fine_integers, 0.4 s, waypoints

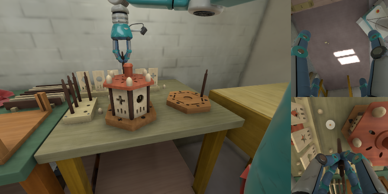R 562 -370 201, -1 0 -100, -12 99 0, 6, tips 0 -6 122, 9 0 123, 0 13 123, -9 0 123. L 421 419 339, 0 1 -100, 0 -100 -1, 126, tips 0 73 123, 73 0 123, 0 -73 123, -73 0 123. Base. Head -45 24. Camera 142 -75 257, 64 -65 -42, -71 -70 -1
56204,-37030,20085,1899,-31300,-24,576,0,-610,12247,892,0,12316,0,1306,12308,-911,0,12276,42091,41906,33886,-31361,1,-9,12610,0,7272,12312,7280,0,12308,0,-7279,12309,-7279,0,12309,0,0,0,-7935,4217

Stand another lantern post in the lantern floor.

46607,-48043,21113,757,-31327,15,0,0,890,11247,-1609,200,10516,0,-1365,10545,1489,200,10576,42096,41920,33891,-31352,-2,-25,12610,0,7273,12311,7281,0,12308,0,-7279,12308,-7280,0,12308,0,0,-2,-7922,4215
